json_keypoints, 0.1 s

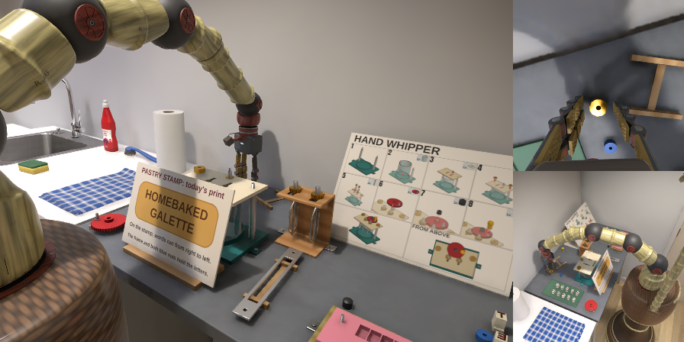R 797 102 32, -1 -1 -100, -24 -97 1, 51. Base. Camera -62 -515 448, 78 53 -33, 57 -82 3
{"arm": {"points": [798.3, 102.4, 151.5, 805.1, 136.0, 31.2, 788.3, 67.2, 31.9]}, "base": [0.0, 0.0, 0.000]}

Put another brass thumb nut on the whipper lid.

{"arm": {"points": [798.1, 102.5, 145.7, 800.3, 116.5, 25.5, 793.1, 86.5, 25.8]}, "base": [0.2, 0.0, 0.000]}
